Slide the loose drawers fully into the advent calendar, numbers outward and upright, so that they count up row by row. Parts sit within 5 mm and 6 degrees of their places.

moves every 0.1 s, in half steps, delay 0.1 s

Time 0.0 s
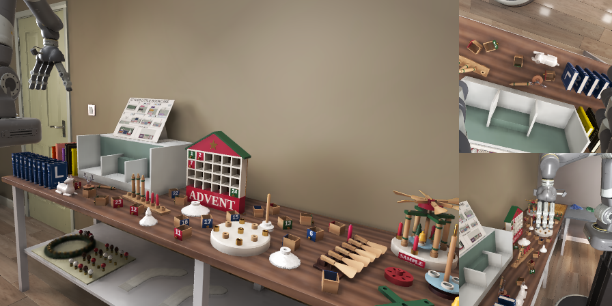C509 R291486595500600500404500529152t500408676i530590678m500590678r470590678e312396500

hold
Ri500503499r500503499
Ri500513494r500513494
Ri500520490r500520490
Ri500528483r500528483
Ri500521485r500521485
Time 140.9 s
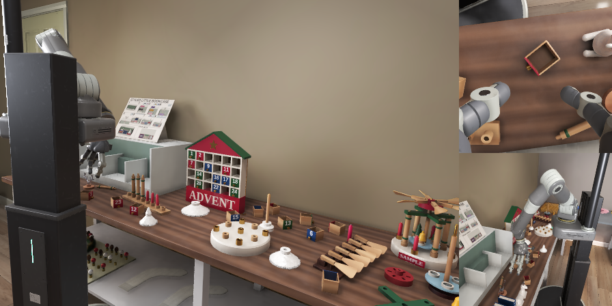C509 R330590611487598486421498561059t500458675i530623658m500540678r470624657e296441584

R506498506507464496500
R506498506509466495500
R506496506509466495500
R503496505508464498500
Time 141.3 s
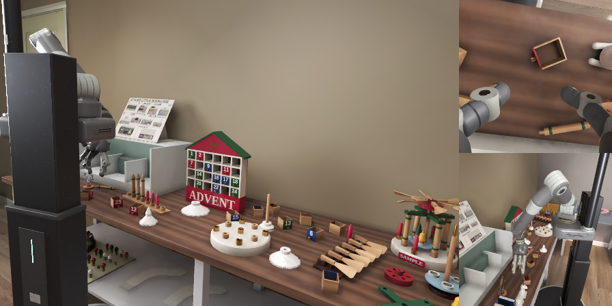C509 R332589613494599489407498537059t500458675i530623658m500540678r470624657e293441580

R504498507508464498500
R506498506510464496500e487500482
R506498506509464499500e486502485
R506498506509466499500e491500489
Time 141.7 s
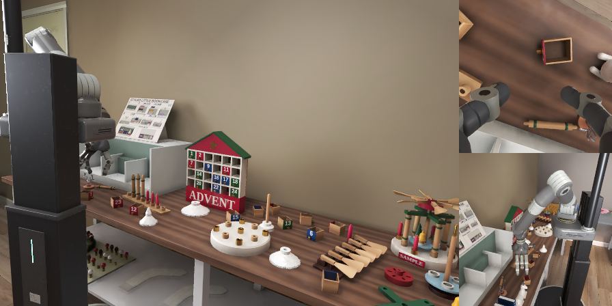C509 R333589614498600494400498510059t500458675i530623658m500540678r470624657e290441577

R506498506509466499500
R503498505509468499500
R502500503507474500500
R501500502504482500500
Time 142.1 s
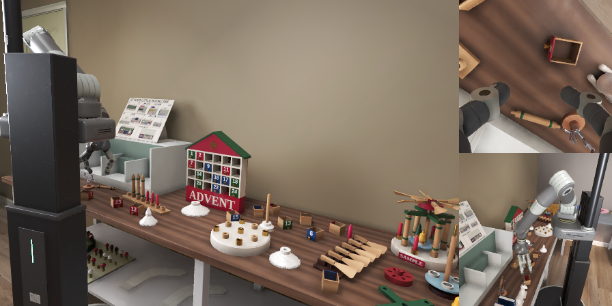C509 R334589616499600501401499485059t500458675i530623658m500540678r470624657e290440576

hold
hold
R503500501504492502500
R504500502505482504500
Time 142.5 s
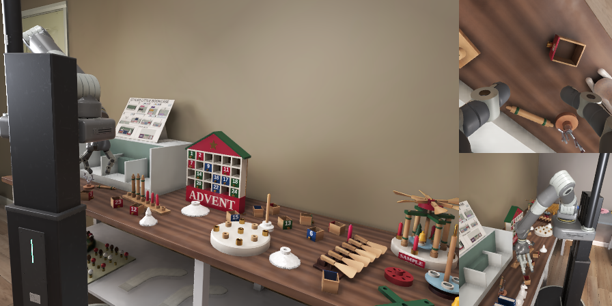C509 R334589616498600503403499476059t500458675i530623658m500540678r470624657e290440576

R505500504507474503500
R506498506509468504500e497506502
R505498504509464504500e495510503
R505500504509464504500
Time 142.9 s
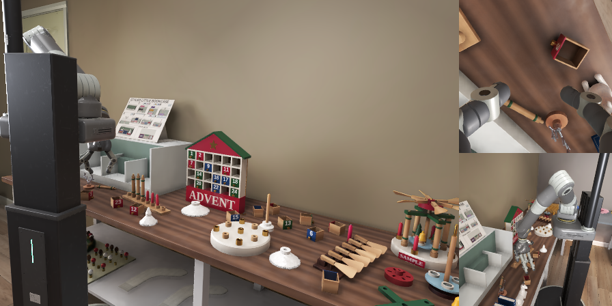C509 R335588617494600508411498454059t500458675i530623658m500540678r470624657e290441577

R505500504509464506500
R507500503509464506500
R506500501510466508500e499516514
R503502498510466508500
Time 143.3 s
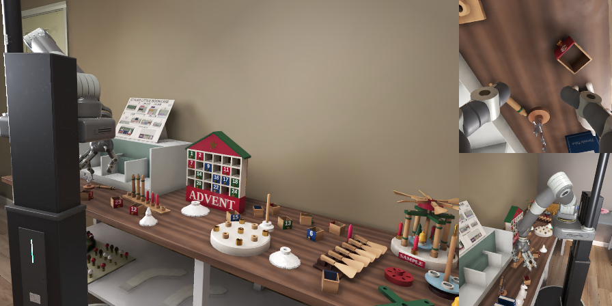C509 R336588618487598512427498432059t500458675i530623658m500540678r470624657e290444580

R505502497508464509500
R508502498509464511500
R507502496509466511500
R505502492507466512500
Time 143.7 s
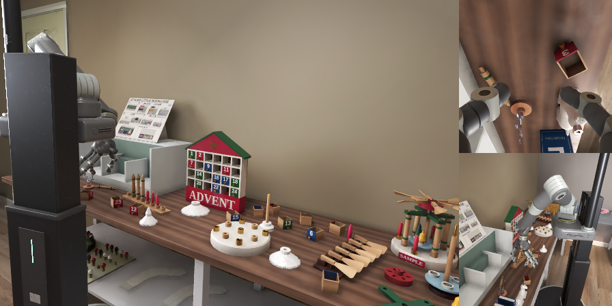C509 R337589617478597513445499416059t500458675i530623658m500540678r470624657e293447585

R504502491506466513500e522522536
R505504490507466515500e524526539
R506504487505468516500
R507504484503468517500
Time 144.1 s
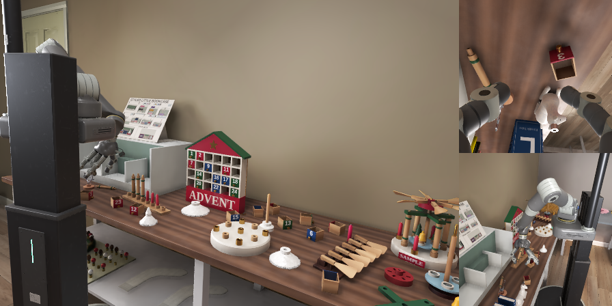C509 R337590614464593510472499404059t500458675i530623658m500540678r470625657e298452594

R504506483504466518500
R503510482504468518500
R501514483502470518500
R498516485499472514500e523538530
